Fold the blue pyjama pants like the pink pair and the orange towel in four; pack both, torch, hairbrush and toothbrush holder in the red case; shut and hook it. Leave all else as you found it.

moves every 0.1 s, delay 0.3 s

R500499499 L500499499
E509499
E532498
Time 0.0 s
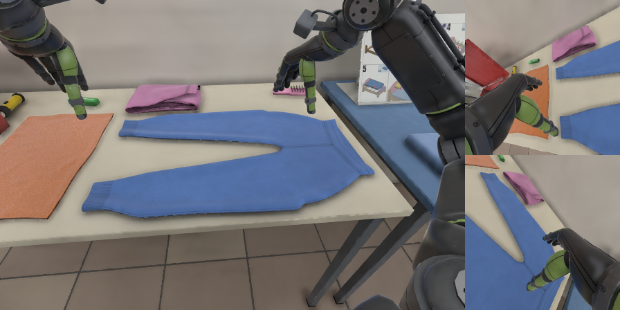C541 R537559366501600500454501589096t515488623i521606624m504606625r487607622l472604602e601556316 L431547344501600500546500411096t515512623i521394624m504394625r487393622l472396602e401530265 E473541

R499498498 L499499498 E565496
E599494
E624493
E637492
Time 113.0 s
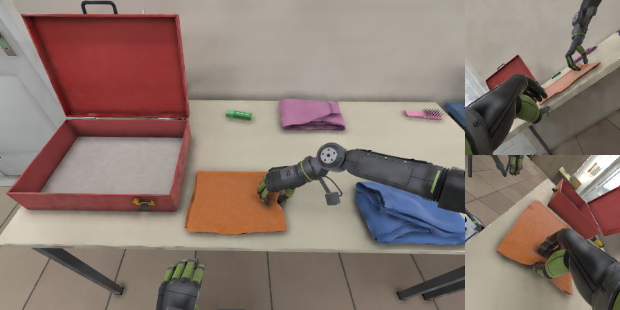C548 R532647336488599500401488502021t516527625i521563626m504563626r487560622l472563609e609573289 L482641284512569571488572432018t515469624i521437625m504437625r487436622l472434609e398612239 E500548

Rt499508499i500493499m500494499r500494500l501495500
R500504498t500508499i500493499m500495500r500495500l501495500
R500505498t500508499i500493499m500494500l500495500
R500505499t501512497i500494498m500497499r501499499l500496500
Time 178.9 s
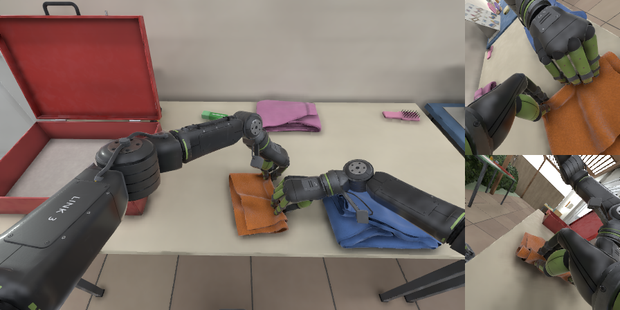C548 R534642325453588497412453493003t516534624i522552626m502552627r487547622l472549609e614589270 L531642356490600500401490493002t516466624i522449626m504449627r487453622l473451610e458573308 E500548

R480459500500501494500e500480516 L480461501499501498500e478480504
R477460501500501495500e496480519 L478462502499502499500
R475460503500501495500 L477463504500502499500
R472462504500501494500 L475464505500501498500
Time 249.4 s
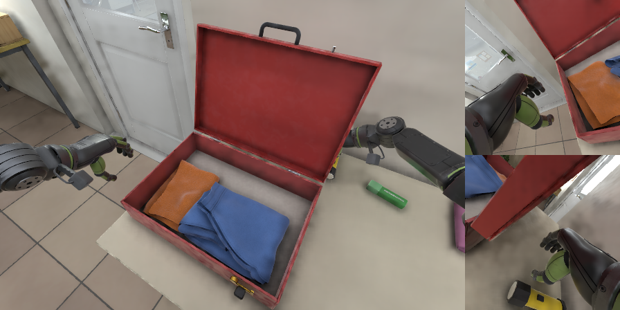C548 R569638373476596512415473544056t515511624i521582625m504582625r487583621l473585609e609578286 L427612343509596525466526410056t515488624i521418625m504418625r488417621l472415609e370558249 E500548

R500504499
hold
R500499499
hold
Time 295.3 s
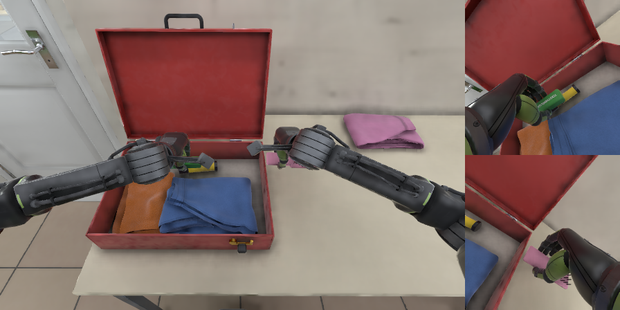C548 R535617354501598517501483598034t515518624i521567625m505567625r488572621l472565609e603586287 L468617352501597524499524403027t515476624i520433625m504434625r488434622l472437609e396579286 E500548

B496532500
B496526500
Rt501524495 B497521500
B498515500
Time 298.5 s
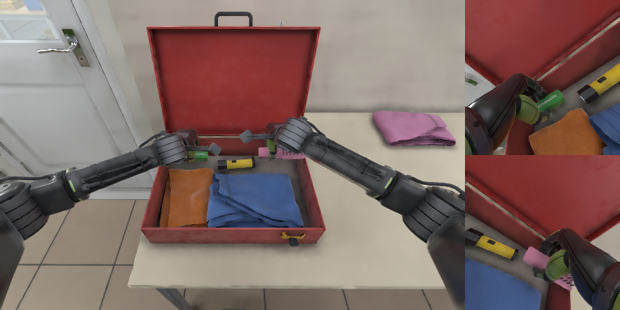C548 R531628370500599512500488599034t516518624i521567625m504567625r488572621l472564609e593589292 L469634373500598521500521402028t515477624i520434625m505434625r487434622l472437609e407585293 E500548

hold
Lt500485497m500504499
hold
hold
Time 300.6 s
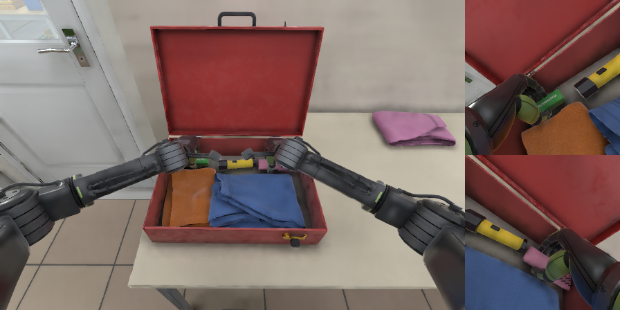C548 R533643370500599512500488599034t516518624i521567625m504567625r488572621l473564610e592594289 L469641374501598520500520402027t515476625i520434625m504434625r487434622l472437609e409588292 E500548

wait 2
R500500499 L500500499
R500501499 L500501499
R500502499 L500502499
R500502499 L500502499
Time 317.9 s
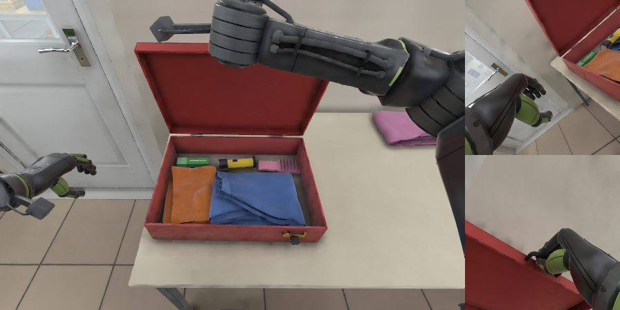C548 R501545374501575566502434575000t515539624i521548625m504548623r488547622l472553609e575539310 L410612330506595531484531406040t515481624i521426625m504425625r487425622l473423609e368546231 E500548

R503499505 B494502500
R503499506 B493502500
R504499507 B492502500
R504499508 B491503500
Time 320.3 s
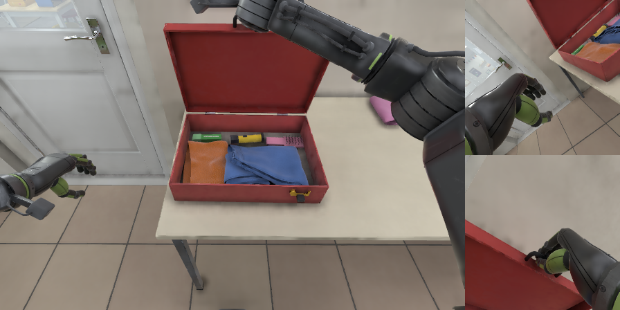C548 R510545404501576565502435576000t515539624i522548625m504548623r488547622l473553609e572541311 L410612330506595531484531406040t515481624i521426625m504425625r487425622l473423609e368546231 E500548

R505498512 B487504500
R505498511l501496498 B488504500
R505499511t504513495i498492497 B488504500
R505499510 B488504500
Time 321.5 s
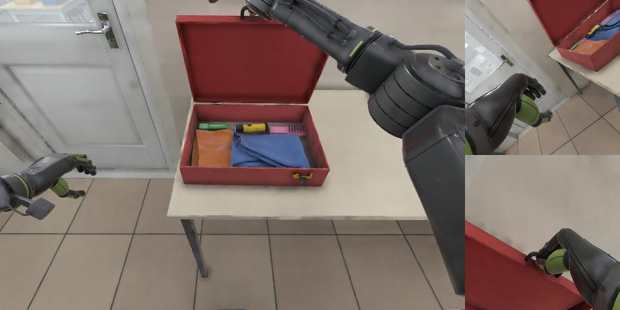C548 R515545420501576565502435576000t515539624i520548625m504548623r488547622l473552609e564540312 L410612330506595531484531406040t515481624i521426625m504425625r487425622l473423609e369546231 E500548

R502498500 B499500500
hold
hold
hold
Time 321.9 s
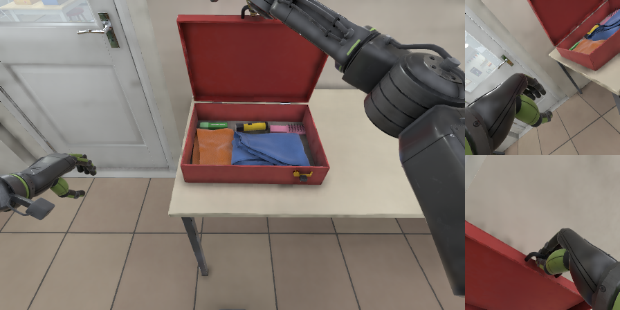C548 R516545422501576566502434576000t515538624i520548625m504548623r488547622l473552609e562540312 L410612330506595531484531406040t515481624i521426625m504425625r487425622l473423609e368546231 E500548

R501499492501500500500
R501501484
R501503476502500500500l500498499
R501504471503500500500
R501505469503500500500t503514496
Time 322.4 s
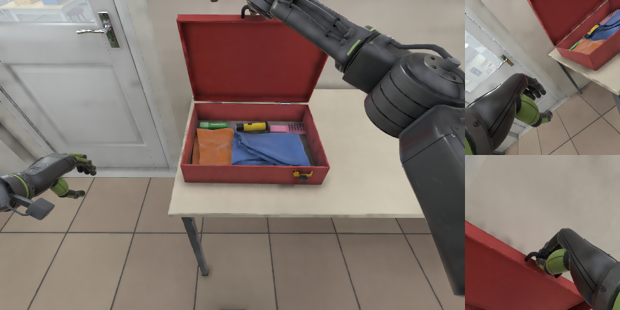C548 R516545421502575566502434575000t515538624i520548625m504548623r488547622l473552609e563541312 L410612330506595531484531406040t515481624i521426625m504425625r487425622l473423609e369546230 E500548

R500506469503500500500
R500507469503500500500i500493497e518506496
R501508469503500501500e515506497
R500509470502500500500e514508496
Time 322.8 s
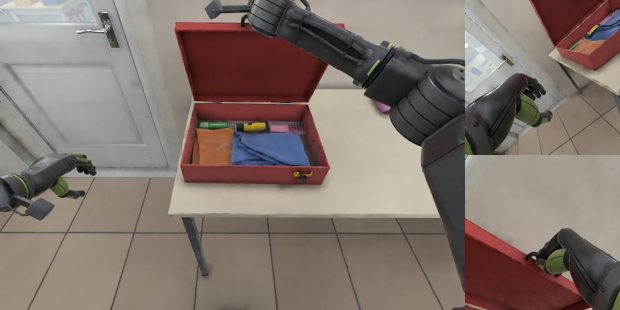C548 R515547411501573568501432573000t515538624i520548625m504548623r488547622l472552609e574544310 L410612330506595531484531406040t515481624i521426625m504425625r487425622l473423609e368546230 E500548

R500510470502500500500e513508496
R500511470503500500500
R500512471503500500500
R500514472502500500500
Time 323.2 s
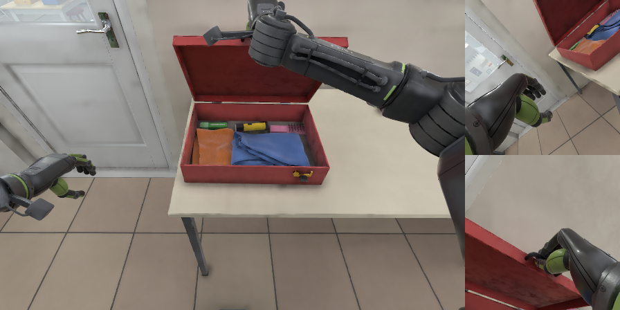C548 R515552397501569572501428569000t516537625i521547625m504548623r488547622l472551608e582548308 L410612330506595531484531406040t515481624i521426625m504425625r487425622l473423609e368546230 E500548

R501516473502501500500
R501517474503501500500e506510497
R501518475503500500500
R500519476502500500500
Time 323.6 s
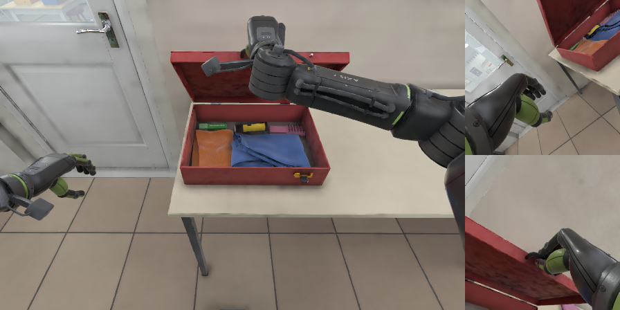C548 R515558386501566575501425566000t516537625i521547625m504548623r488547622l472551608e587553307 L410612330506595531484531406040t515481624i521426625m504425625r487425622l473423609e368546230 E500548

R500520476502500500500
R500521477503500500500
R500522478503500500500e501514497
R500522479502500500500e501513497
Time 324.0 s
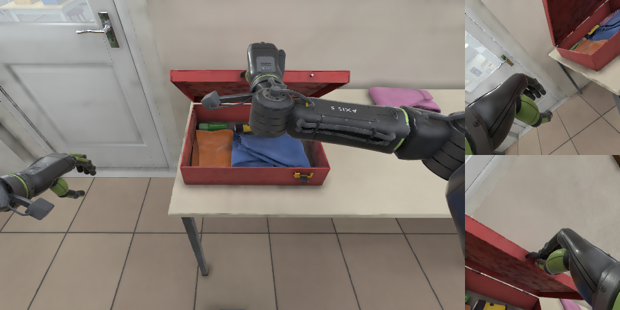C548 R515565377502563578502422563000t516537625i521547624m504548623r488547622l472551608e589559305 L410612330506595531484531406040t515481624i521426625m504425625r487425622l473423609e368546230 E500548

R500523479502500500500t503517494i499495498l501499500e500514497
R500524480503500500500
R500524481503500500500
R500525482502500500500
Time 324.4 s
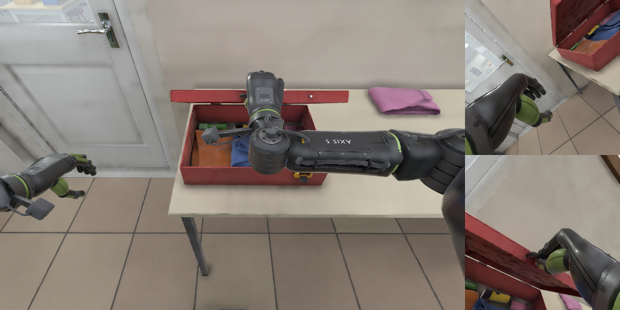C548 R514577367502559581502419559000t515536625i521547624m504548623r488547622l472551608e590565304 L410612330506595531484531406040t515481624i521426625m504425625r487425622l473423609e368546231 E500548

R500525483502500500500e497516496
R500526484503500500500e496516496
R500526485503500500500e494516496
R500528486502500500500e495517495
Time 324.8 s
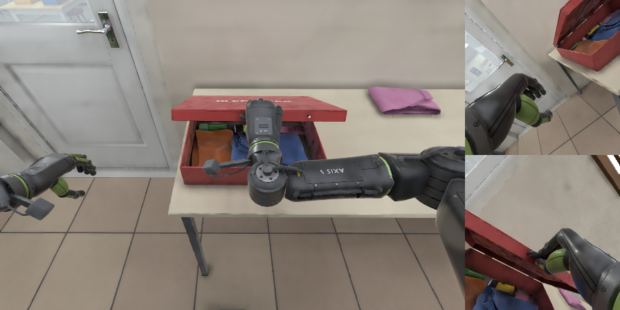C548 R514587360502555583501417555000t515537625i521547625m504548623r488547622l473551609e590573301 L410612330506595531484531406040t515481624i521426625m504425625r487425622l473423609e368546230 E500548

R500528487502500500500e495518494
R500528488503500500500e494518494
R500528489503500500500l500498499e493517494
R500526491502500500500e494515495
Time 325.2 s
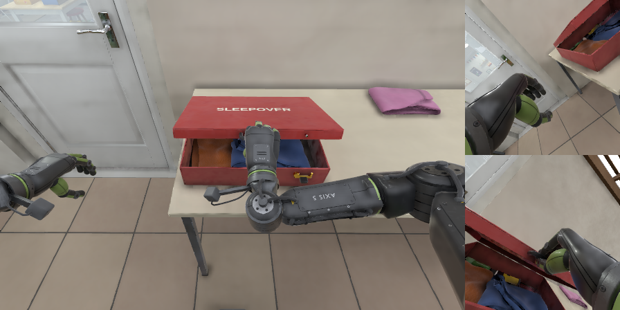C548 R514599354502552586501414551000t515538624i521547625m504548623r488547622l473551609e589580300 L410612330506595531484531406040t515481624i521426625m504425625r487425622l473423609e368546231 E500548

R501522493502500500500e494513495
R501516494e495510496
R501511496501500500500e496507497
R501506497e497504499
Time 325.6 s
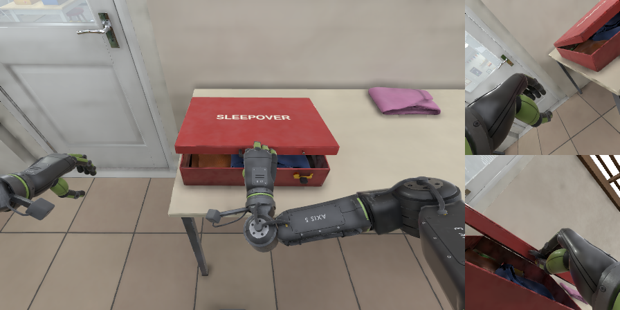C548 R514610351502548588501412548000t515538624i521547625m504548623r488547622l473551609e587587297 L410612330506595531484531406040t515481624i521426625m504425625r487425622l473423609e368546231 E500548

hold
Rt504516494
Ri499495498
hold
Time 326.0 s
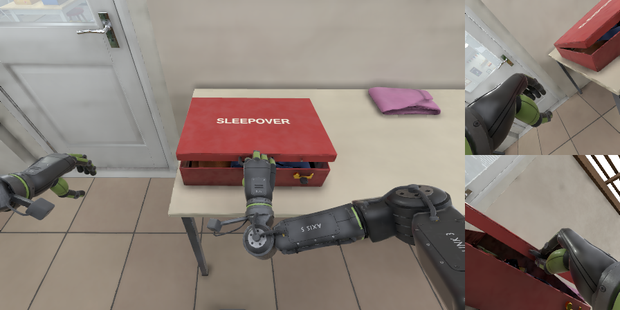C548 R514617349501546589501411546000t515538624i521547625m504548623r488547622l472551608e585590296 L410612330506595531484531406040t515481624i521426625m504425625r487425622l473423609e368546231 E500548

hold
R501500498
R501502498
R501504498500501500500
R501505498
R501505498
R501505499500500500500
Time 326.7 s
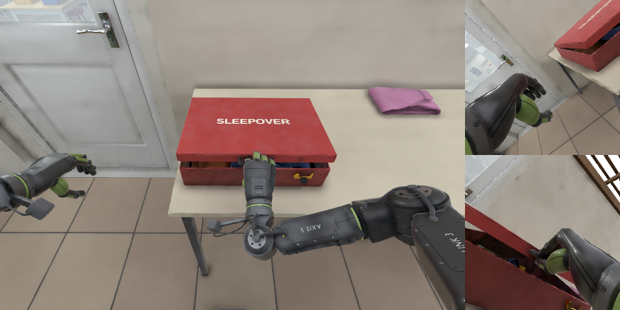C548 R514618349501546589501411546000t515538624i521548625m504548623r488547622l472551608e585590296 L410612330506595531484531406040t515481624i521426625m504425625r487425622l473423609e368546231 E500548

R501505499
R501505499
R501505499500500501500
R501504499
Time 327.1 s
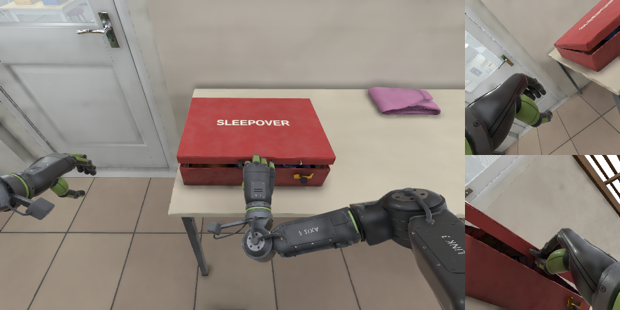C548 R514621349502545589501411545000t515538624i521547625m504548623r488547622l473551608e585592295 L410612330506595531484531406040t515481624i521426625m504425625r487425622l473423609e368546231 E500548

R501504499
R501503499
R501502499
R501502499
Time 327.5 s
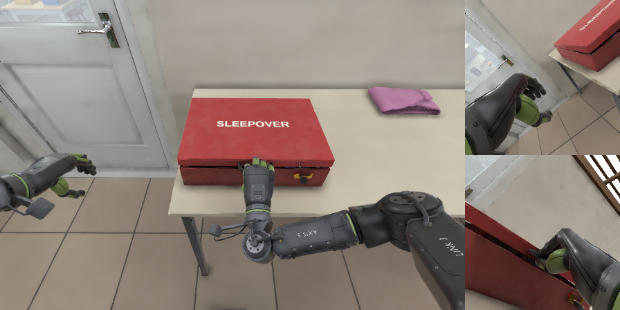C548 R514623349502545589501411545000t515538624i521547625m504548623r488547622l473551608e584593294 L410612330506595531484531406040t515481624i521426625m504425625r487425622l473423609e368546231 E500548

R501502500
R501502500
R501498499
hold
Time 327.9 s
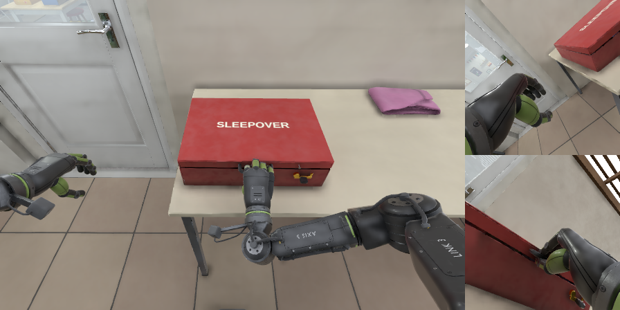C548 R514625349502545589501411545000t515538624i521547625m504548623r488547622l473551608e584594294 L410612330506595531484531406040t515481624i521426625m504425625r487425622l473423609e368546231 E500548

hold
hold
hold
hold
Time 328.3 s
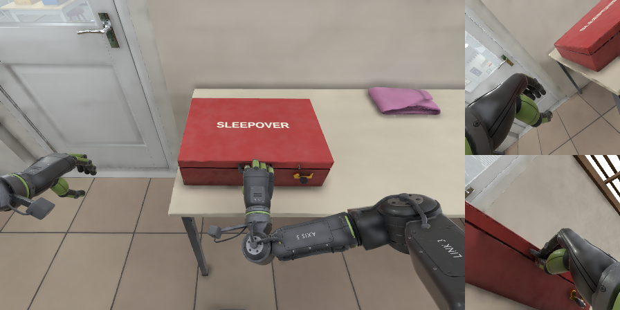C548 R514625349502545589501411545000t515538624i521547625m504548623r488547622l473551608e584594294 L410612330506595531484531406040t515481624i521426625m504425625r487425622l473423609e368546231 E500548

hold
R501499499
R501500500i500496498
R501501500
R501502499
Rt503517494
R501501499500500500500
R501502499
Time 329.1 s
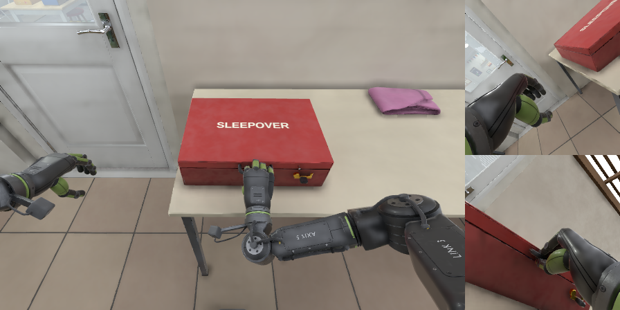C548 R514625349502545589501411545000t516538624i521547624m504548623r488547622l473551608e584595294 L410612330506595531484531406040t515481624i521426625m504425625r487425622l473423609e368546231 E500548

R501498499
hold
hold
hold
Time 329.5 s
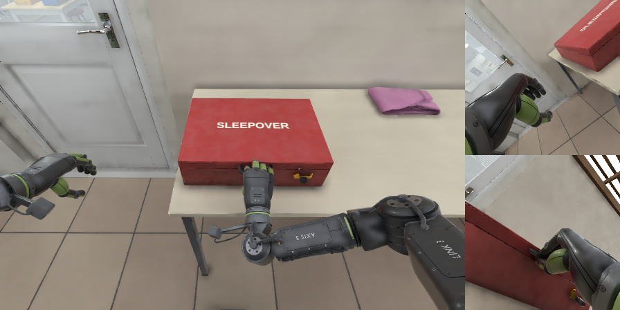C548 R514625349502545589501411545000t515538624i521547624m504548623r488547622l473551608e583595294 L410612330506595531484531406040t515481624i521426625m504425625r487425622l473423609e368546231 E500548

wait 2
R501499500t503514495i499497499l500499500
Rt501506498i500499499
Rt500499500i500501500m500501500r500501500l500501500
R501499500t500497500i500503501m500503500r500503500l500502499
Rt500497500i500506502m500505500r500505500l500505500
R501500499t501488499i501525502m500514501r500519500l499516501
Rt501482500i502535499m500519502r500521500l499521501
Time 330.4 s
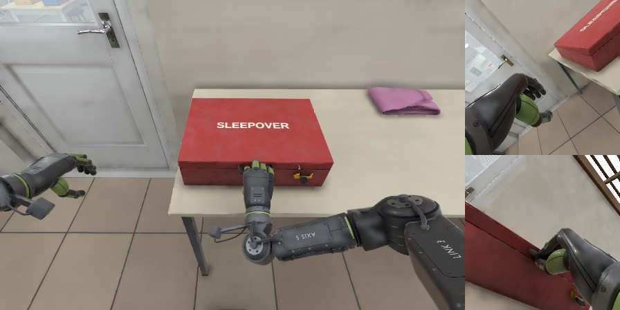C548 R514625349502545589501411545000t515537624i521546624m504548623r488547622l473551609e584595294 L410612330506595531484531406040t515481624i521426625m504425625r487425622l473423609e368546231 E500548

Rt500488500i501536497m500516502r500521500l499515501
Ri499529496m500516501r500511500l500511500
Ri498519498m500511500r500505500
Ri498512500m500505500
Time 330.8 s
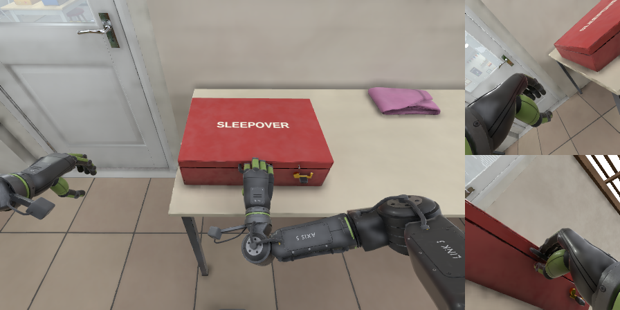C548 R514625349502545589501411545020t516525624i521559624m504561624r488563622l472566609e584595294 L410612330506595531484531406040t515481624i521426625m504425625r487425622l473423609e368546231 E500548

Ri499506502r500501500
Ri499502503m500498501
Ri500499503
R501499500i500498503
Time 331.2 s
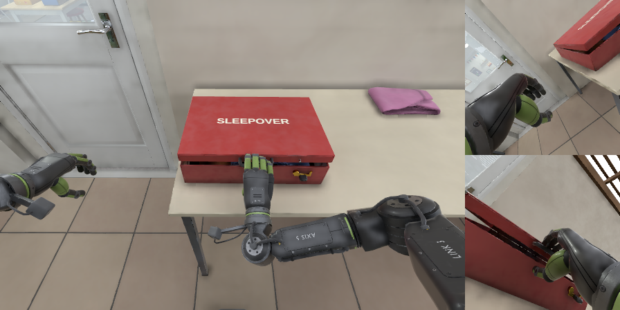C548 R514625349502545589501411545045t515519624i520584621m504576625r488574622l472577609e584595294 L410612330506595531484531406040t515481624i521426625m504425625r487425622l473423609e368546231 E500548

R502499499i501499503
Ri501500502
R501498498i501501502
Ri500501501
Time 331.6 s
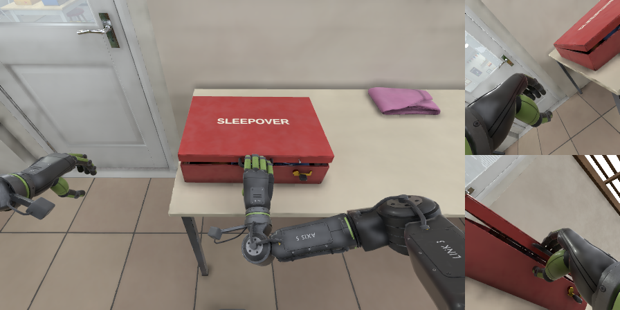C548 R514625349502545589501411545042t515519624i520579624m504574626r488575622l472577609e584595294 L410612330506595531484531406040t515481624i521426625m504425625r487425622l473423609e368546231 E500548

R501499498
R501499497i500497499
R501499496i500497499
hold
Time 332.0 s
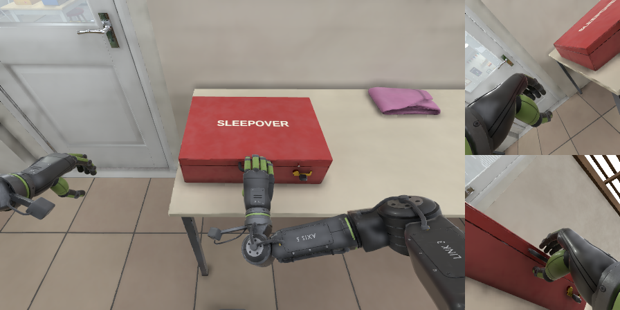C548 R514625348502545589501411545042t515519624i521578626m504574626r488575622l472577609e584595293 L410612330506595531484531406040t515481624i521426625m504425625r487425622l473423609e368546231 E500548

R501499495
R501498492
R501498493
hold
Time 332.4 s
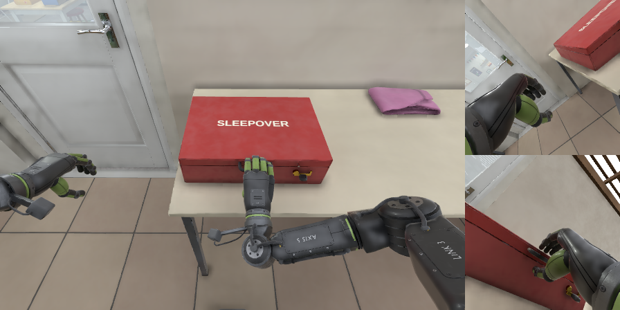C548 R514625347502545589501411545040t515519624i521575626m504574626r488575622l472577609e584595293 L410612330506595531484531406040t515481624i521426625m504425625r487425622l473423609e368546231 E500548

hold
hold
hold
R500499499
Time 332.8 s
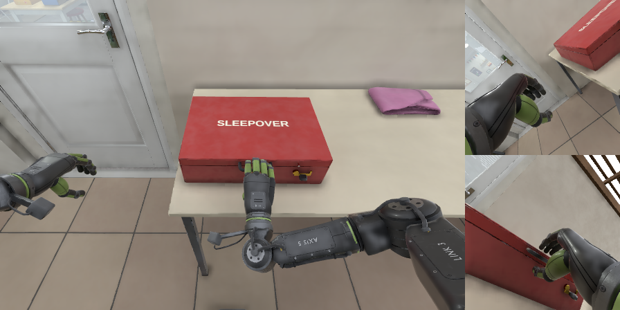C548 R514625345502545589501411545040t515519624i521575625m504574626r488575622l472577609e584596293 L410612330506595531484531406040t515481624i521426625m504425625r487425622l473423609e368546231 E500548

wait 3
R504498493e504504495
R508497486e510508489
R514498481e516508485
R520498480e521508480
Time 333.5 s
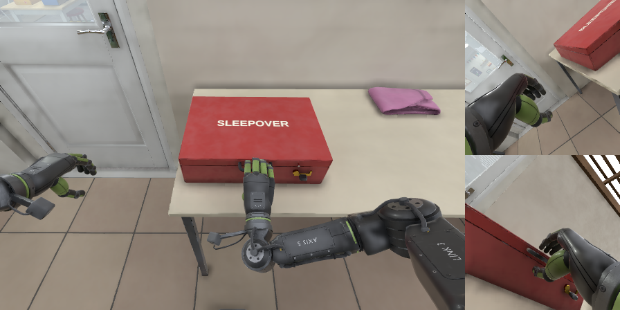C548 R514625345502545589501411545040t515519624i521575625m504574626r488575622l472577609e584596293 L410612330506595531484531406040t515481624i521426625m504425625r487425622l473423609e368546231 E500548

R525499482500500500500
R527501486499500500500
R527502491
R526503493
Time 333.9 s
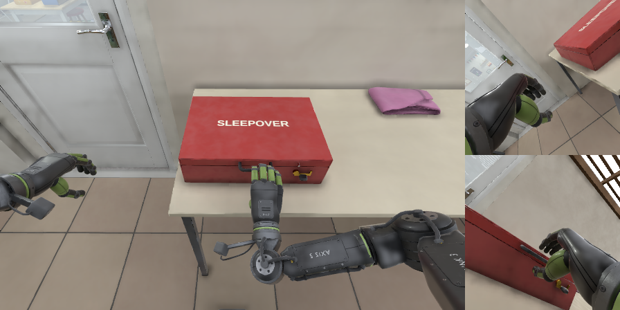C548 R519624338502545589501411545040t515519624i521575625m504574626r488575622l472577609e591599286 L410612330506595531484531406040t515481624i521426625m504425625r487425622l473423609e368546231 E500548

R521503496
R516503498
R509501499
hold
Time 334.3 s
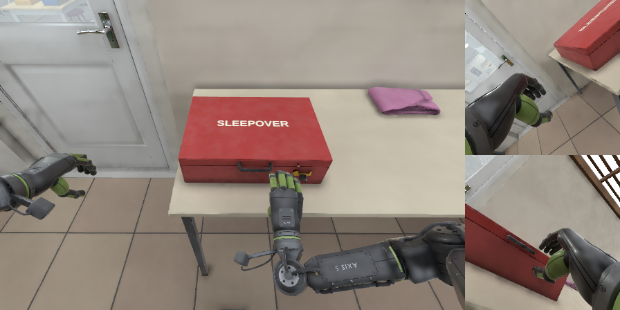C548 R530625334502546589501411546040t515519624i521575625m504574626r488575622l472577609e601597280 L410612330506595531484531406040t515481624i521426625m504425625r487425622l473423609e368546231 E500548

hold
R502500500t500498500i500501500m500502500r500502500l500502500 L510496503499501500500
R504500500 L520493507499502501500
R506501500i500501500 L532491512498504501500
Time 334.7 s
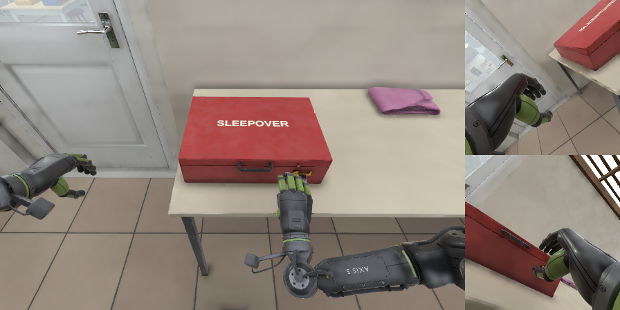C548 R535626334502546589501411546040t515519624i521575625m504574626r488575622l472577609e604596278 L409612330506595531484531406040t515481624i521426625m504425625r487425622l473423609e368546231 E500548

R508502499e503496500 L540489515498505501500
R509503499 L543489516498505501500
R508502500501500500500 L543489517498504501500
R508503500 L544490516497505501500
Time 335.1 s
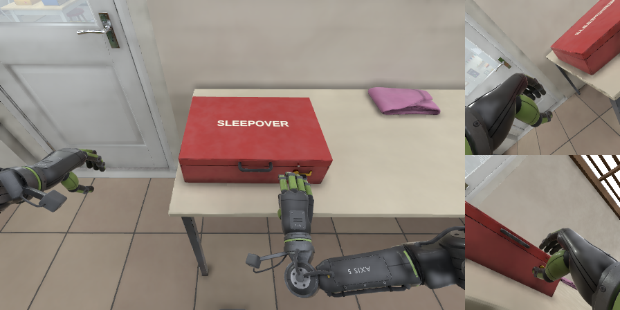C548 R536626334502546589501411546043t515518624i521576626m504576626r488577622l472579609e605595278 L417610334506596529481529406040t515481624i521426625m504425625r487425622l473423609e368550237 E500548

R508503499501500500500 L544491516497505501500
R508502499 L543493516498505501500
R507502499501500500500 L544495516498505501500
R507502499 L544496515498505501500e524513543
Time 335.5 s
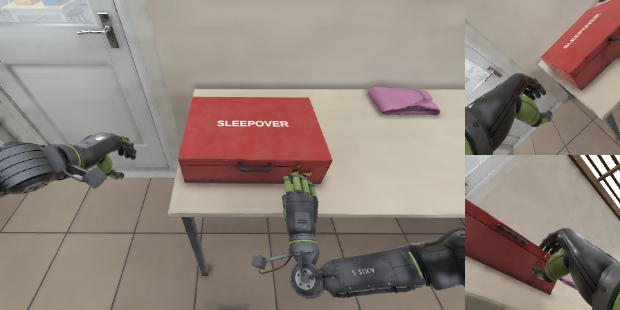C548 R538628334502545589501411545043t515518624i521576626m504576626r488577622l472579609e607594277 L433607340507597525475526407040t515481624i521426625m504425625r487425622l473423609e371561253 E500548

R507502499501500500500 L544498515498505501500e527509542
R506501500 L544499515498505501500
R506501500501500500500 L545500515498505501500
R505501499502500500500 L545500515498505501500
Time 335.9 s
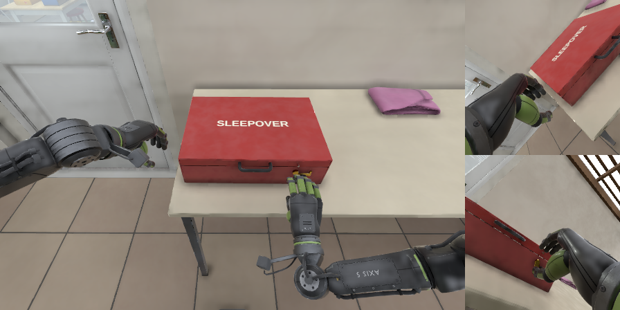C548 R541629334502544590501410544043t515518624i521576626m504576626r488577622l472579609e608594276 L452605347507598520467521408040t515481624i521426625m504425625r487425622l473423609e380569272 E500548

R505502499 L545500515498505502500
R505502499501500500500 L545501515498505502500
R505502500 L545500515498505501500
R505502500501500500500 L544501515498505501500e540498525
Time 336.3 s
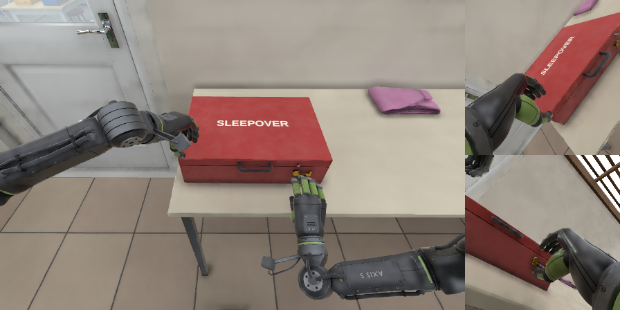C548 R544630334502543590501410543043t515518624i521576626m504576626r488577622l472579609e609593275 L474605355507599515459517410040t515481624i521426625m504425625r487425622l473423609e394573288 E500548

R505501500 L543502515498505501500e540496522
R506502499501500500500 L543503515498505501500e541497519
R507502499 L542503515498505501500
R508503500502500500500 L541503514498505501500
